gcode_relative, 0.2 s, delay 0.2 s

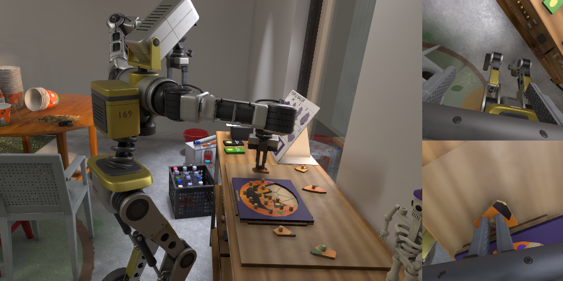R 404 -261 58, 0 0 -100, 67 -74 0, 11. L 287 184 310, 0 0 -100, 0 -100 0, 110. Base. Camera -435 -988 549, 59 73 -34, 79 -61 6

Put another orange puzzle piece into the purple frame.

T1 G91 G1 X-4.4 Y-14.3 Z2.3 A0.0 B-0.1 C-18.8 S0.0
